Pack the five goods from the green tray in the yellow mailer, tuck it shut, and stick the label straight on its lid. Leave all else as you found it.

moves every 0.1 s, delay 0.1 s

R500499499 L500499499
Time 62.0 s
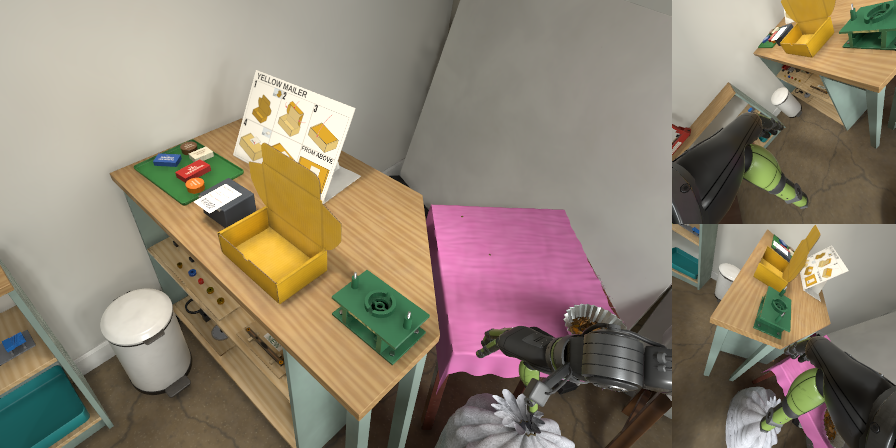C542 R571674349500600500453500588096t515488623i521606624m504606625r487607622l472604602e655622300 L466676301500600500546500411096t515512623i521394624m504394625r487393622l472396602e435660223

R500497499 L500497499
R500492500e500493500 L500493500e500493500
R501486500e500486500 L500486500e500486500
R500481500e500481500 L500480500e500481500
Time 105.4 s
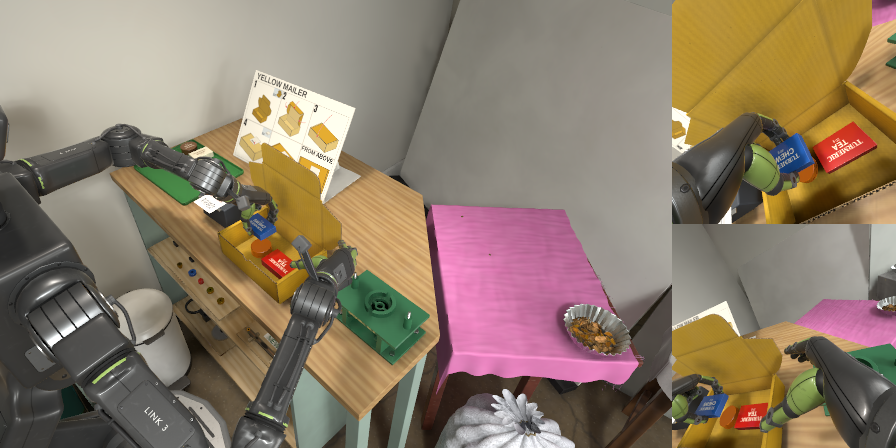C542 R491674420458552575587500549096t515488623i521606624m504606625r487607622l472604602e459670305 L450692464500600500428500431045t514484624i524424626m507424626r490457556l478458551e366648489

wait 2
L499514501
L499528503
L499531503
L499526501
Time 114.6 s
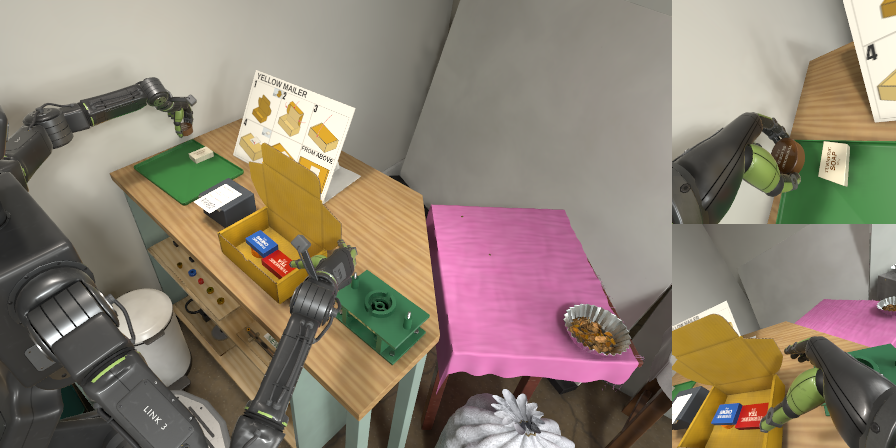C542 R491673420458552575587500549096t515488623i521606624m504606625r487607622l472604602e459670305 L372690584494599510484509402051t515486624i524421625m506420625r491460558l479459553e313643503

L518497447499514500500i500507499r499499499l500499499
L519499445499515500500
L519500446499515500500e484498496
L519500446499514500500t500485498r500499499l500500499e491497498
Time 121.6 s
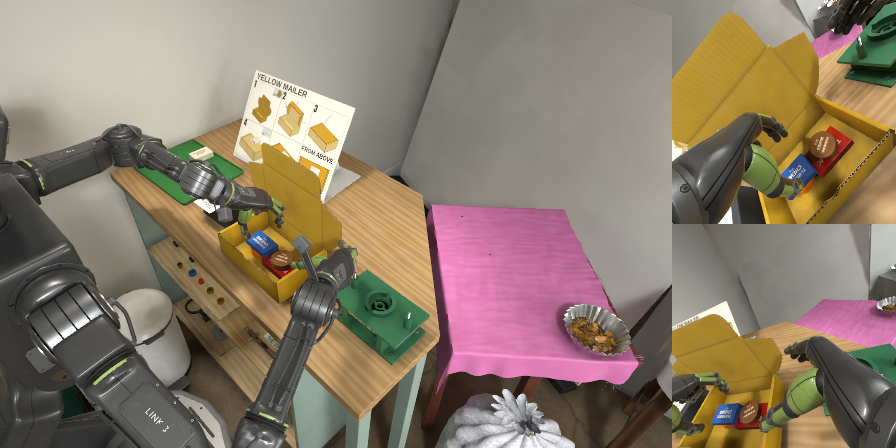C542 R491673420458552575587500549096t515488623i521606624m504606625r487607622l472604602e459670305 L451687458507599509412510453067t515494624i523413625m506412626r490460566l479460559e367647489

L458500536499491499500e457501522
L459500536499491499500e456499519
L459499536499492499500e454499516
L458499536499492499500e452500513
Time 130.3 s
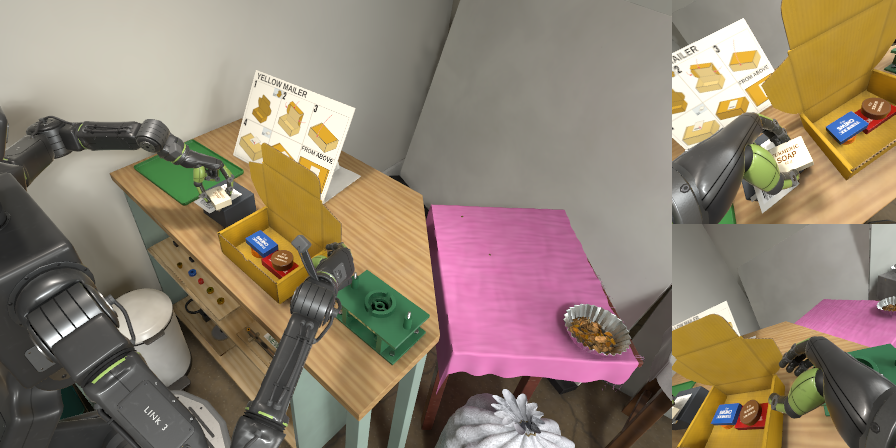C542 R491674420458552575587500549042t515518624i521575625m504575625r488576622l472578609e459671305 L421687488517595474417499444041t515482624i524426625m506426625r490458556l478458551e317651502

R520507513 L541501468499510499500e546504495
R521507517 L537504471499508499500e543505492
R519506518 L532506474500505499500e537505491
R517504517 L526507478
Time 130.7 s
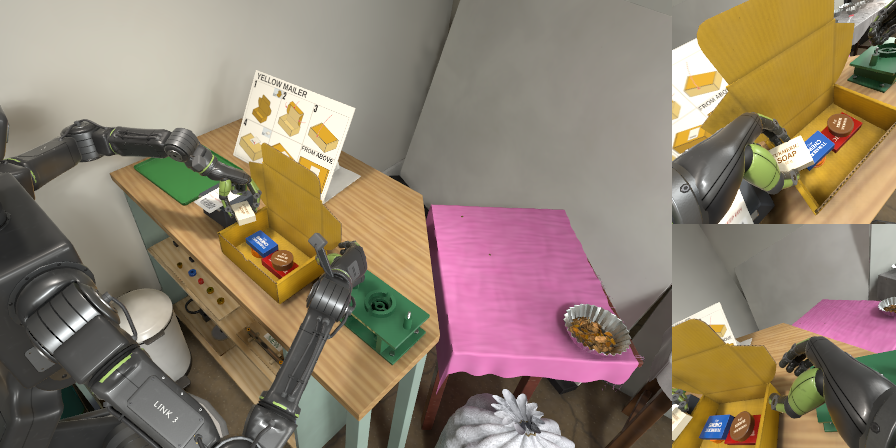C542 R499677425458551575587500549042t515518624i521575625m504575625r488576622l472578609e462674313 L440689474512595471409499459041t516482624i524426625m506426626r490457556l478458551e337653501

R512503513 L518505484
R505501507 L508502492
R500499503 L502500498
L499499500
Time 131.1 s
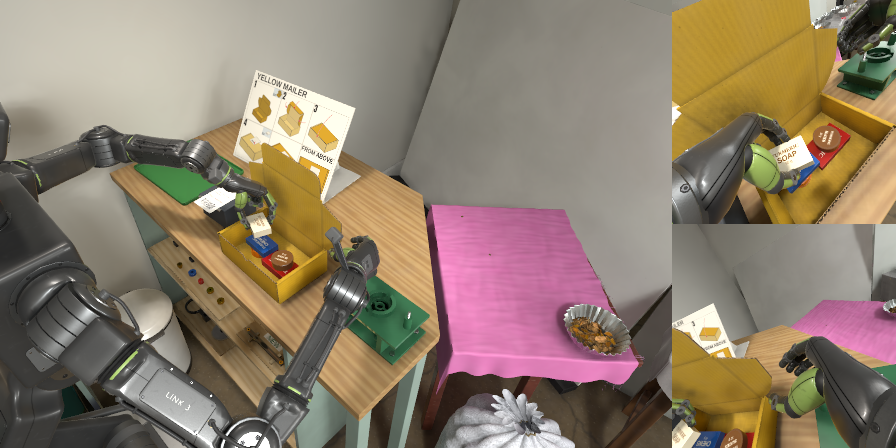C542 R505679431458551575587501549042t515518624i521575625m504575625r488576622l472578609e464677321 L449692467512595471408500460041t516482624i524426625m506426626r490457556l478458551e347654498

hold
hold
L499511500t501482496i499509498m500509497
L498522501t502473493i498514497m500513496
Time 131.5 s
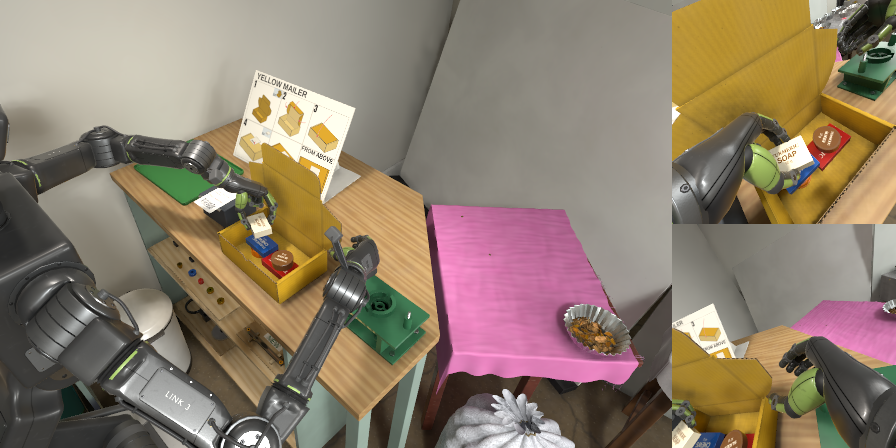C542 R505679431458551575588500548042t515518624i521575625m504575625r488576622l472578609e464677322 L449692467513595471408500460041t516482624i524426625m506426626r490457556l478458551e347655498

L498523501t502472492m499514496
L498518501t502470492i499516497m499515496
L498514499
L499510499
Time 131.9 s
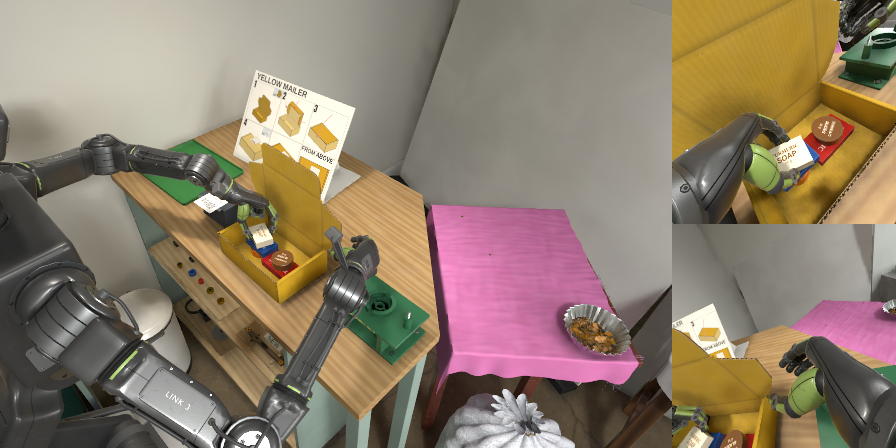C542 R505679431459551575588500548042t515518624i521575625m504575625r488576622l472578609e464677322 L449702467512595471408500460040t516481624i524426625m506426626r490457556l478458551e346660496

L499506500
hold
hold
L499504500t501471492i498515497m500514496
hold
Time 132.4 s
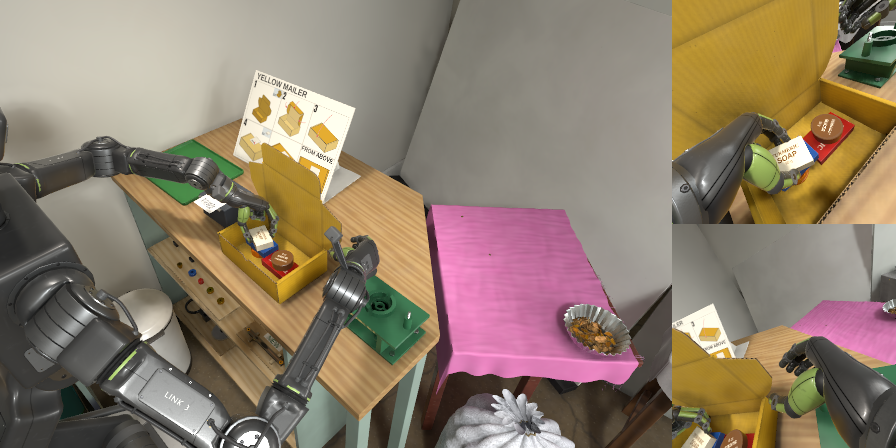C542 R505679431459551575588500548042t515518624i521575625m504575625r488576622l472578609e464677322 L449703467513595471408500460040t516482624i524427625m506427626r490457556l478458551e346661496

hold
R492498509 L498505500
R484498518
R478499514 L498506500
R475499504500501500500 L498507500
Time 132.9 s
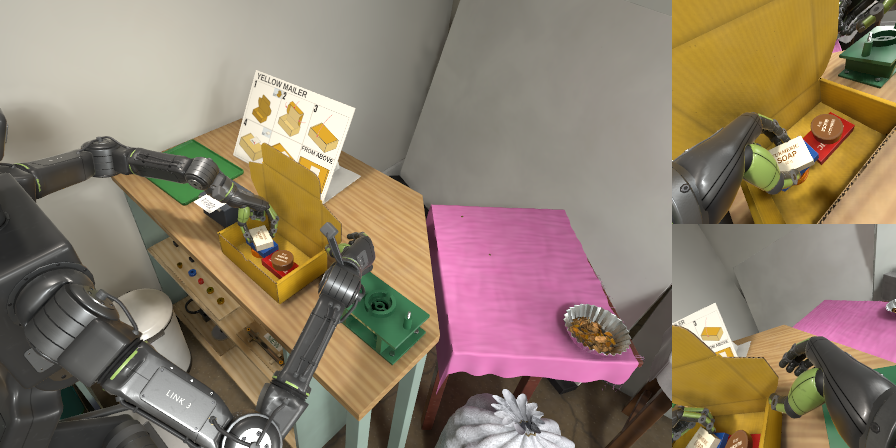C542 R502679435459551575588500548042t515518624i521575625m504575625r488576622l472578609e464678324 L449703467513595471408501460040t516482624i524427625m507427626r490457556l478458551e346661496

R476499492500503500500
R478499486500504500500
R476499487500506500500
R473499491500508500500
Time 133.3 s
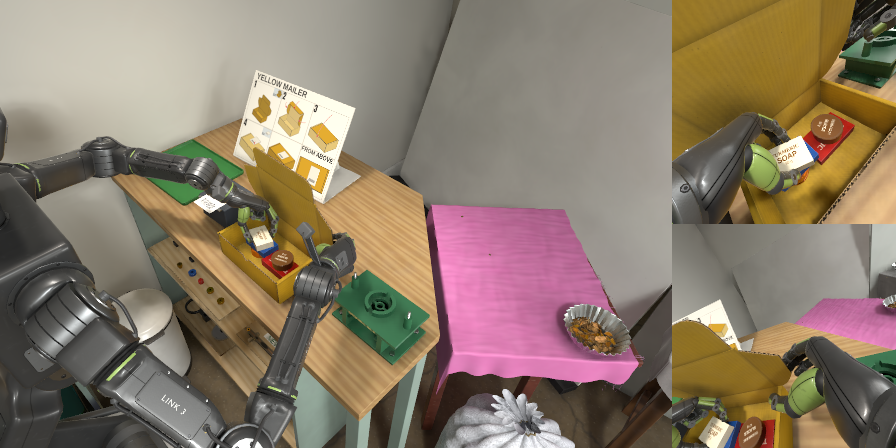C542 R492679433462552577590500544043t515518624i521576625m504578626r488576622l472578609e461679318 L449703467513595471408501460040t516482624i524427625m507427626r490457556l478458551e346661496

R472499499500509500500m500496499
R474498508500509500500
R477497515501509500500i500497500
R480498521501509500500i500496500m500499500
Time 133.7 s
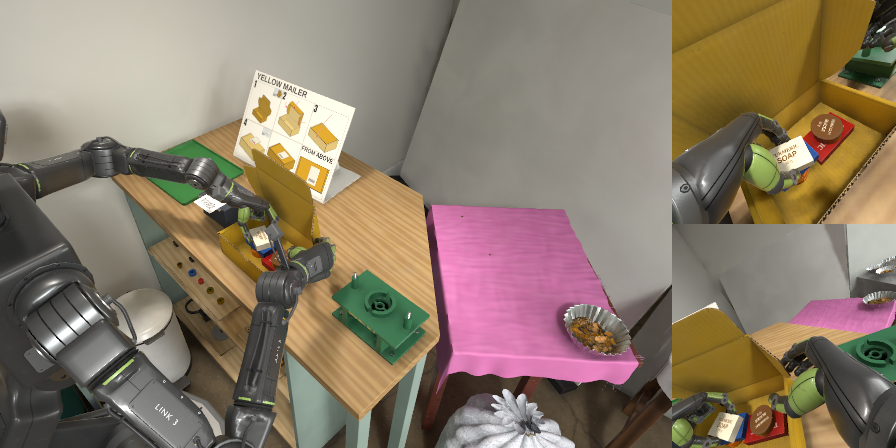C542 R482679432473552581595500532043t515518624i521578625m504575625r488576622l472578609e456685317 L449703467513595471408501460040t516482624i524427625m507427626r490457556l478458551e346661496

R485498525500508500500m500501501
R489499527500507500500i501496500 Lt500472492i499514497m499513496
R493500528500507500500m500501500e497513539
R496500529499507500500
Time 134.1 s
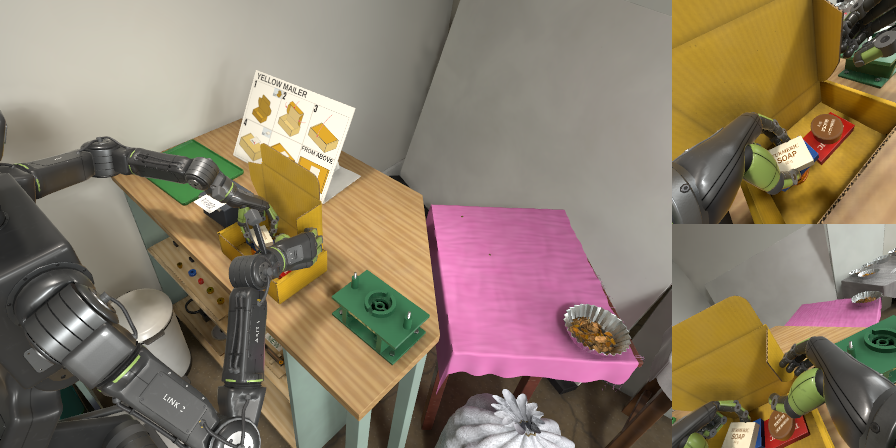C542 R476679441484551585598500519042t515518624i521575626m504575626r488576622l472578609e452696332 L449703467513595471408501460040t516482624i524427625m506427626r490457556l478458551e346661496

R499499529499507500500
R501499528500506500500 Lt500470492
R504499525500506500500
R507499520500505500500i500501500
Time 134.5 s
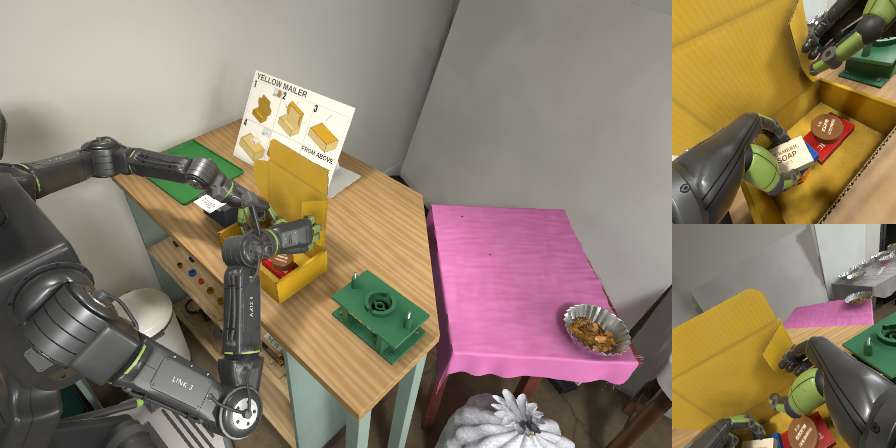C542 R476679453493551586600500508041t515518624i521573625m504575625r488576622l472578609e450699348 L449704467513595471408501460040t516482624i524427625m506427625r490457556l478458551e346661496

R505499512i500502500
Ri500503500
Ri500504500
Ri500504500
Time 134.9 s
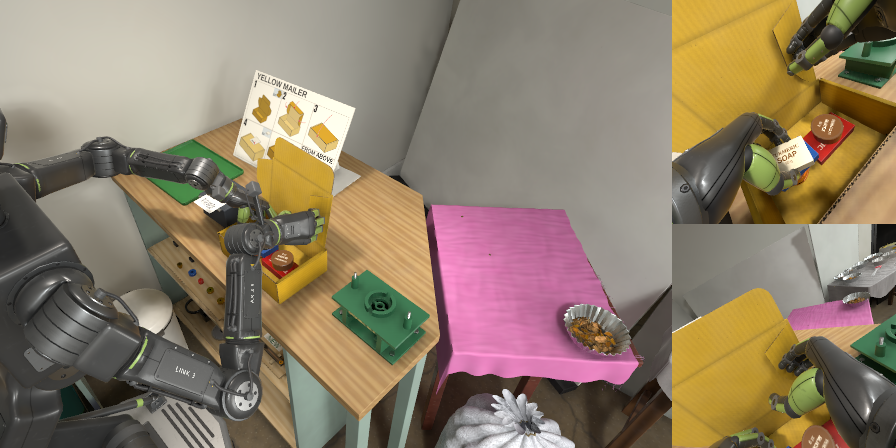C542 R478679459497551586600500503041t515518624i521572625m504575625r488576622l472578609e449700355 L449704467514595471408501460040t516482624i524427625m506427625r490457556l478458551e346661496

Ri500505500
hold
Ri500505501
hold
Rt500505500i500499501m500495500r500495500l500495500 Lt499477495i499511498m500510497
R500499500i500496500 Lt500492499i499504499m500504499
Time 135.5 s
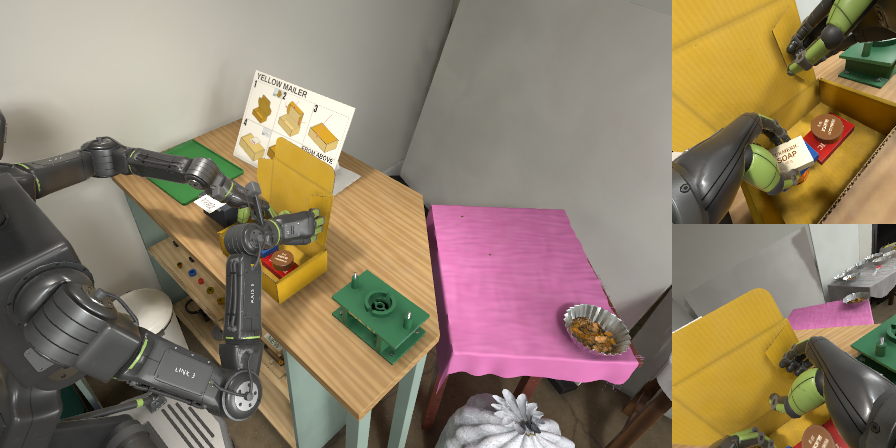C542 R478679459497551586600500503042t515518624i521575625m504575625r488576622l472577609e449700355 L449704467514595471408501460040t516482624i524427625m506427625r490457556l478458551e346661496

Rt500505500i500495500m500495500r500495500l500495500 Lt500501500i500499500m500499500
Rt500504500i500495500m500495500r500495500l500495500 Lt500503500i500497500m500497500
Rt500504500i500496500 Lt500505500i500495500m500495500
Rt500501500i500501500m500499500 Lt499506500i500493500m500492500r500501502l500501504
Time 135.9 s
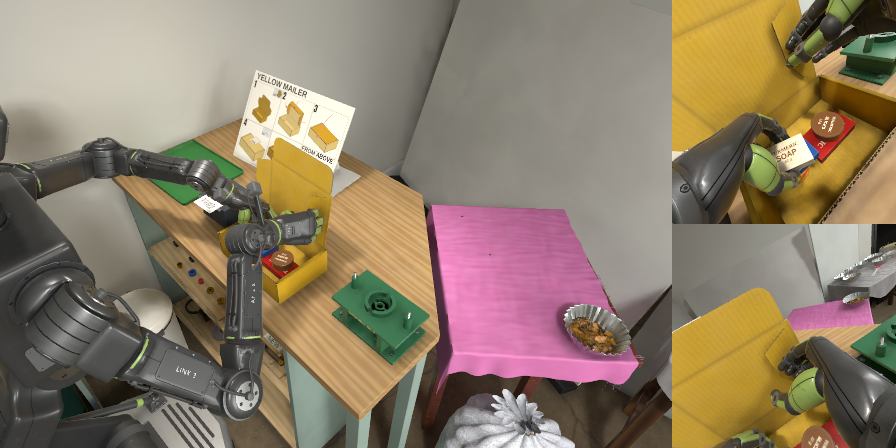C542 R478679459497551586600500503029t515524624i521568625m504568625r488568622l472570609e449700355 L449705467513595471408500460046t517485624i524424625m507424625r490457556l478458551e346662496

Rt500506499i500498500m500499500 Lt499503500i500495500m500495500r500502506l500501503
Rt501511497i500495499m500497499 Lr500501504l501502506
Rt501514497i500493499m500496499 Lt499499500l500500503
Rt499497501i500502501m500500501 Li500501500r500500502l500500503
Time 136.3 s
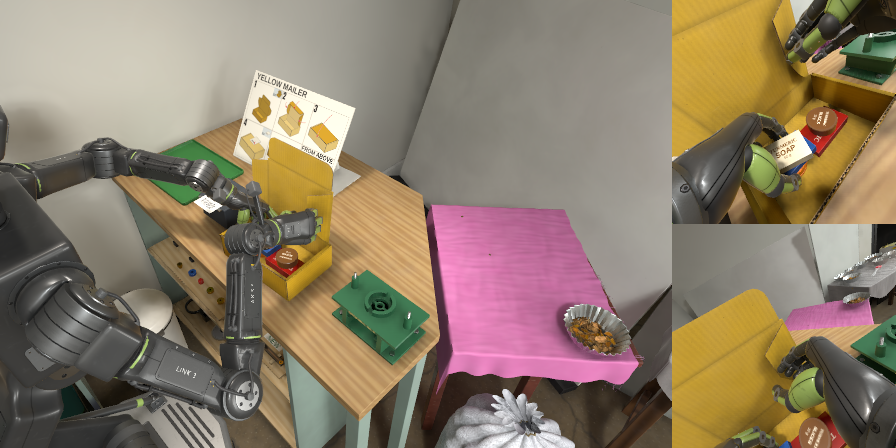C542 R478679459497551586600500503016t516533623i521563624m504565625r488567622l472569609e449700355 L449705467513595471408500460056t516489624i524418625m507418625r490459561l478460556e346662496

R497499498m500502501 L499496500
R489499488i500507502 L497481502r500500502
R481499477i500506501e496504481 L495466505r500500502l501500501e497481507
R476500471498499499500e496503476 L490459510498498498500r500500502e489480509
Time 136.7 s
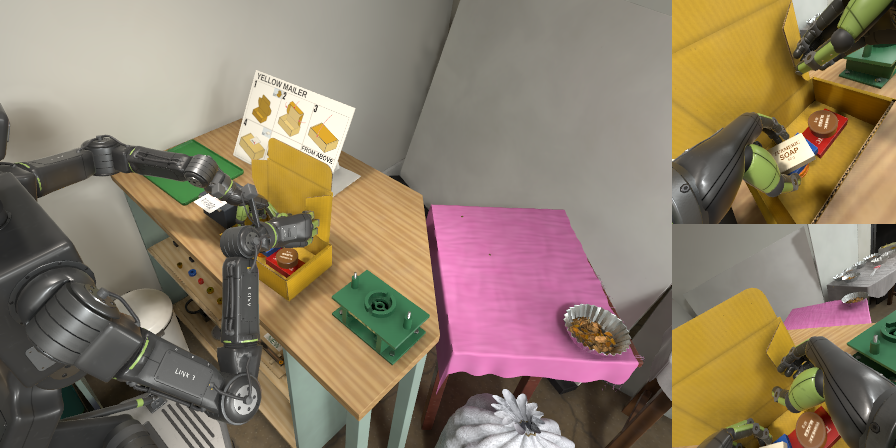C542 R475679455497551586600500503023t515528624i521567626m504566625r488567622l472569609e449700353 L448700468513595471408500460055t515488624i524419625m507418625r490459563l478460558e346661496

R474501472496497498500e497501476 L484461515495494496500r500500502e478486510
R478502479493493497500i500499500e504496479 L480472520492491493500l500501501e468496509
R483504486490489495500i500497499e512490483 L478485524489490491500r500501501e462504507
R488504491488488494500 L478492525488489491500r500501501
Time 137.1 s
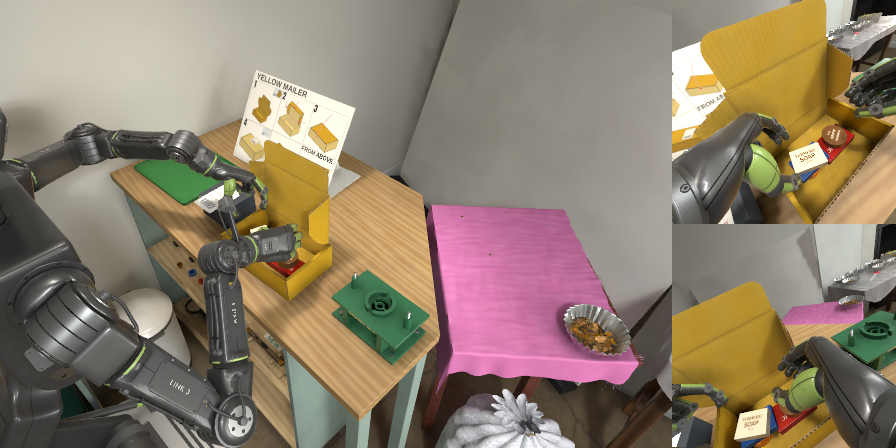C542 R465680444493558581599497511025t514528624i521568626m504567625r488567622l472569609e448700343 L442686475524591465413503450054t515488624i524419625m507418625r490459565l479461559e337654500

R491504493488488494500 L478493524489488491500
R492504494488487494500 L478494523489488490500
R492504495488487494500 L479495523489489490500
R492504496488488495500 L481495523489489491500
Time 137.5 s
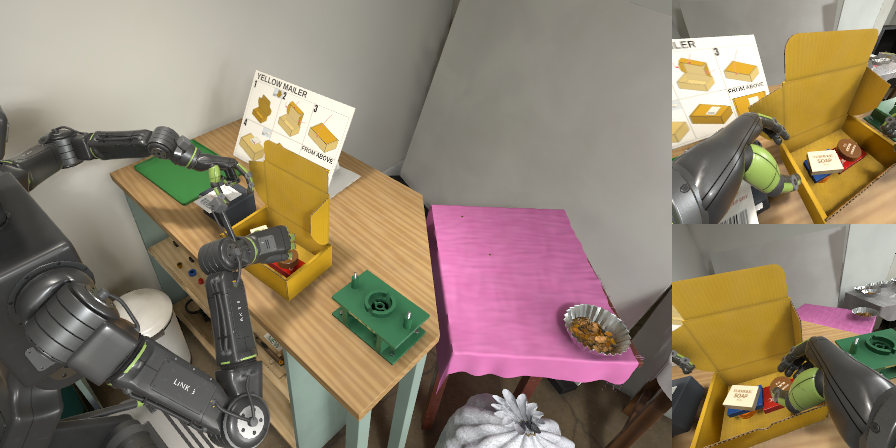C542 R461683441485573567595492531024t514528624i521566625m504567625r488567622l472569609e455695339 L433683486543578456424505435054t515488624i524419625m507418625r490460566l478461559e319658501

R492505496488488495500 L483495523489488491500
R493505496488488494500 L490495523489488491500
R493504496488488494500 L498496524489489490500
R493504496488488494500 L508497526490489491500
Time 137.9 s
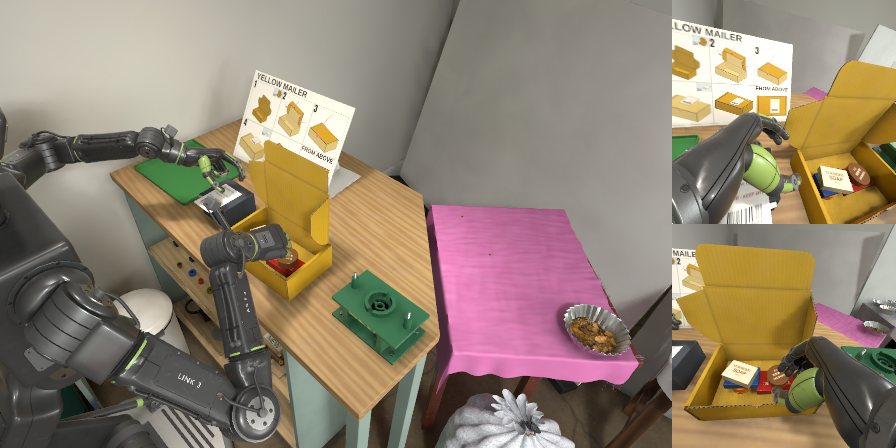C542 R458686439481585549587491549024t514528624i521566625m504567625r488567622l472569609e461689340 L428680496562563453438503422054t515488624i524419625m507418625r490460566l478461559e307660499

R492505496488488494500 L514498524491490492500
R492506496489488495500 L511499513494494495500
R492507496489488495500
R491510496488488494500
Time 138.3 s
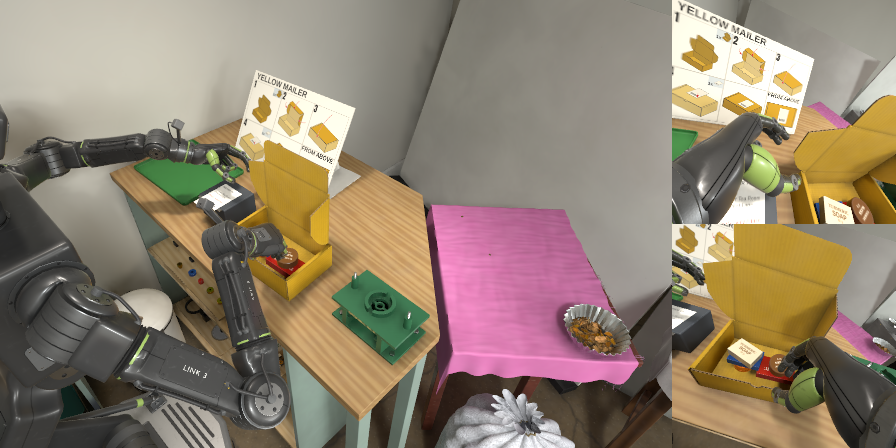C542 R454689437481594529575495566024t514528624i521566625m504567625r488567622l472569609e465684343 L433680505573551454447499415054t515488624i524419625m507418625r490460566l478461559e308664498

R492513496489489494500
R495519497493492497500 L499499500
R497522499497496499500
R499521499
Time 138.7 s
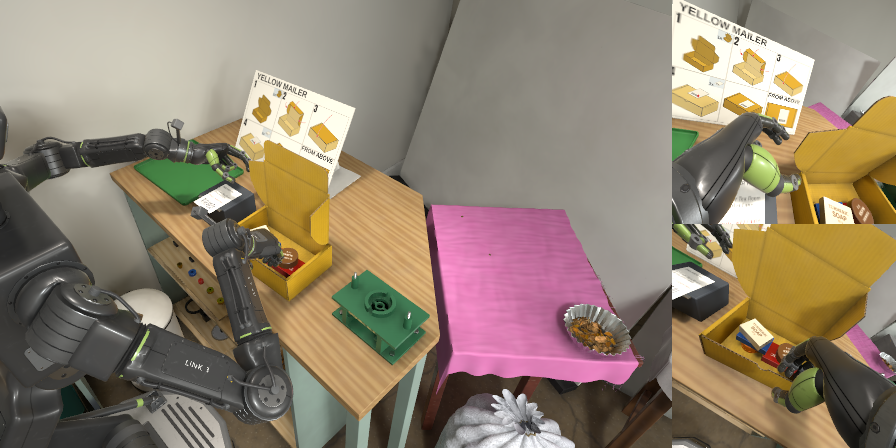C542 R452696435484598514565500576024t514528624i521566625m504567625r488567622l472569609e466683345 L433680505573551455448499415054t515488624i524419625m507418625r490460566l478461559e308664498

R499519498
R499514499
R499504499
hold
